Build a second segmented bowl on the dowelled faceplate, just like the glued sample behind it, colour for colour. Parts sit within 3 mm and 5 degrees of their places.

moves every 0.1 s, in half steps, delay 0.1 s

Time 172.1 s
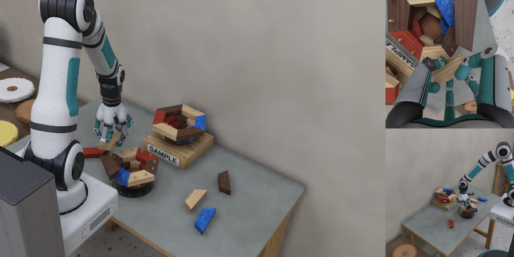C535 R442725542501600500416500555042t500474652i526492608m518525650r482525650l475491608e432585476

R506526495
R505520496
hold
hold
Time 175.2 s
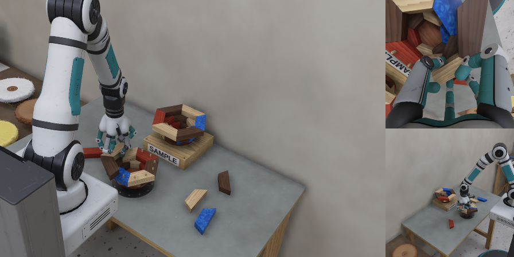C535 R445734540500600500417500555047t500472651i526492608m519527650r481527650l475491608e434588482

Rt500497499m502502499r498502500
Rt500497499
Rt500497499
Rt500497499m502502499r499502499
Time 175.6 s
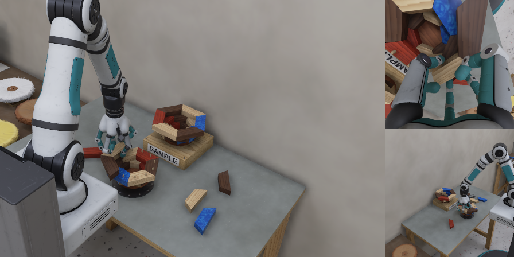C535 R445734540500600500417500555053t500468650i526492608m521529649r479529650l475491608e434588482

Rt500497499r499502499
Rt500497499
Rt500497499m500500499r499502499
Rt500497499r498502499
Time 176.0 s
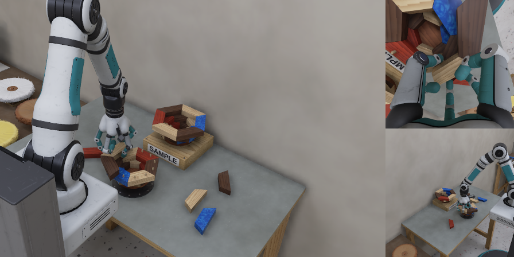C535 R445734540500600500417500555058t500465648i526492608m522531648r478531649l475491608e434588482

Rt500499499m499499499r500499498
R502490499t500500499r501498498
R502480499
R500466497
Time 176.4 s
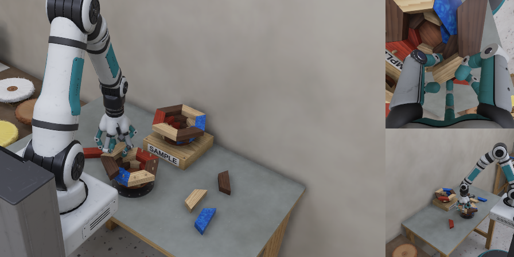C535 R445733540500600500417500555057t500463647i526492608m521530647r478530647l475491608e434588481

R499458498
R489462506500510500500
R479474519500520500500
R466488531500528500500
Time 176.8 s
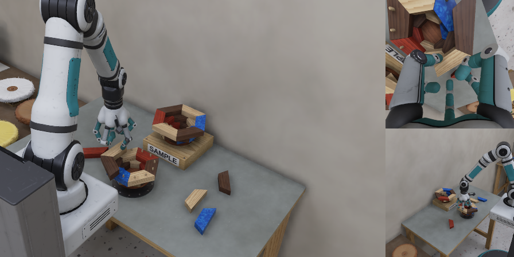C535 R443725541500600500419500559057t500464647i526492608m521530647r478529647l475491608e432585476

R459502539500536500500
R454516542501542502500
R451530545501544502500
R450542546501544502500
